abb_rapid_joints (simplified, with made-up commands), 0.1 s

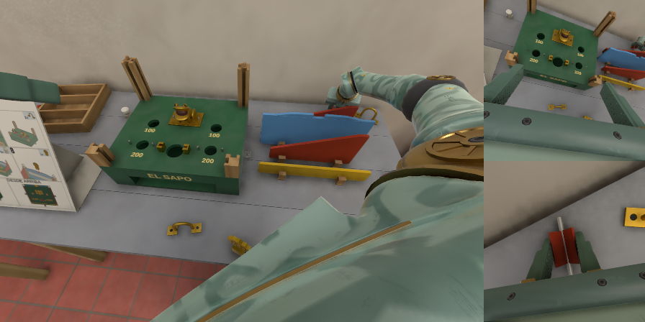R joints 48 68 -68 45 -118 47 28, 430 -745 24, 28 -39 -88, -81 -58 0, 31. L joints 93 41 -50 132 115 -103 -94, 393 71 446, 51 -53 -68, -63 -76 12, 110. Torso joints 408. Base. Head -34 54. Camera 103 -41 572, 48 -33 -81, -57 -82 0
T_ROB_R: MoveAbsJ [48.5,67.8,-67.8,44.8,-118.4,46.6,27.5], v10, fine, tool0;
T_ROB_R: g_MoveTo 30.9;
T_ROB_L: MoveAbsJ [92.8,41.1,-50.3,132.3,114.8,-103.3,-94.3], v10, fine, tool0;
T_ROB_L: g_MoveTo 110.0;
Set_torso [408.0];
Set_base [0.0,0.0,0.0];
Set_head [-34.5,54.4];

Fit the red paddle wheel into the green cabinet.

T_ROB_R: MoveAbsJ [48.8,69.2,-67.9,47.1,-119.2,47.6,28.4], v100, fine, tool0;
T_ROB_R: g_MoveTo 21.2;
T_ROB_L: MoveAbsJ [92.9,41.1,-50.3,132.3,114.8,-103.3,-94.3], v10, fine, tool0;
Set_base [0.0,-0.1,0.0];
Set_head [-34.4,54.4];
